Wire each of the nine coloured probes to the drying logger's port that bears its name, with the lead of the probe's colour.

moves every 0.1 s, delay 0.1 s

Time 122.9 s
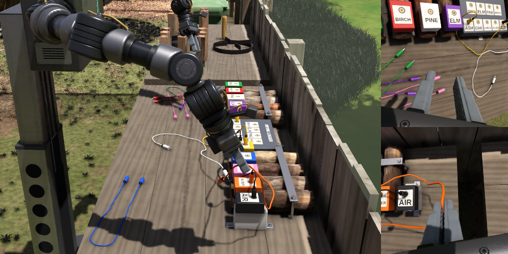C524 R532640505548588508516500401003e440562520 L504640759531585457462470413027e430576821

R496463523500495500500
R495465526500495501500
R495466528500495501500
R495467529500494501500
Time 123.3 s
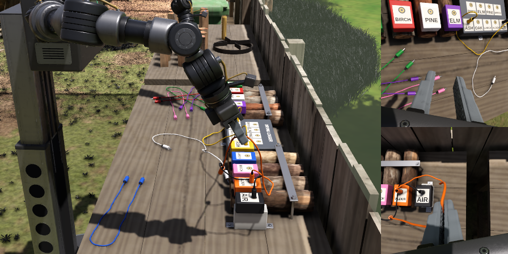C524 R531625515547588510522500402003e437554520 L504640759531585457462470413027e430576821

R495468529500494500500
R495467529501493500500
R494467529501493500500
R494467529500493500500
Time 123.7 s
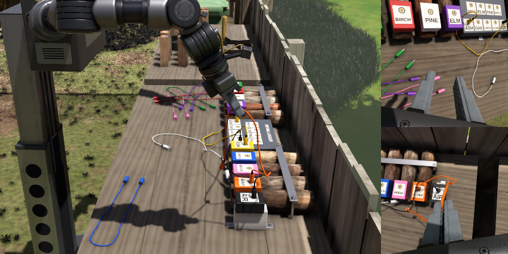C524 R529612526546588515530500405003e434548520 L504640759531585457462470413027e430576821

R493468529500494500500
R490470529500494501500
R481481528500494501500 L500500500
R472492527500494500500
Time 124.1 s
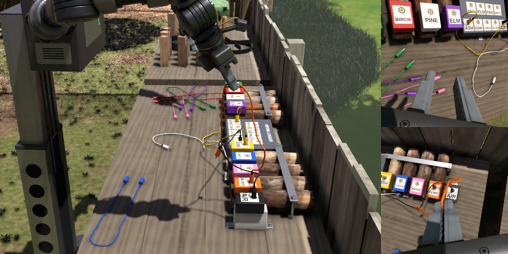C524 R525600538544588518538500408003e432543521 L504640759531585457462470413027e430576821

R466503524501494500500
R463508521501494500500
R462512519501495500500
R462513520501496500500
